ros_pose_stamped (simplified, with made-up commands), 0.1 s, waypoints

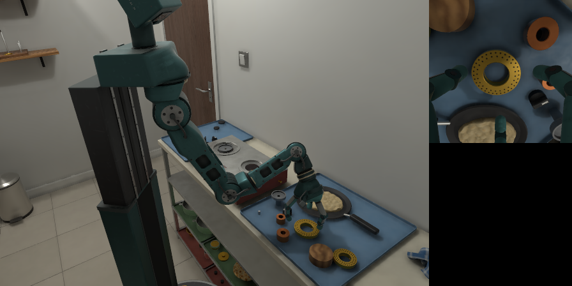R 489 105 65, 0 0 -100, -71 71 0, 101, tips 0 -59 152, 51 29 152, -51 29 152. Base. Camera 394 -732 789, -23 86 -46, 97 22 -7
pose: {position: {x: 0.4891, y: 0.1052, z: 0.0647}, orientation: {x: 0.384, y: -0.924, z: -0.002, w: 0.001}}
gripper: {position: 0.1013}
thumb: {thumb_x: 0.0000, thumb_y: -0.0591, thumb_z: 0.1523}
index: {index_x: 0.0510, index_y: 0.0295, index_z: 0.1524}
middle: {middle_x: -0.0509, middle_y: 0.0294, middle_z: 0.1519}
base: {forward: 0.0000, left: 0.0000, turn_left: 0.000}

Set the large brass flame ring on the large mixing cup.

pose: {position: {x: 0.4948, y: 0.0983, z: 0.0627}, orientation: {x: 0.373, y: -0.928, z: -0.001, w: -0.002}}
gripper: {position: 0.1015}
thumb: {thumb_x: 0.0000, thumb_y: -0.0593, thumb_z: 0.1523}
index: {index_x: 0.0510, index_y: 0.0293, index_z: 0.1523}
middle: {middle_x: -0.0511, middle_y: 0.0298, middle_z: 0.1519}
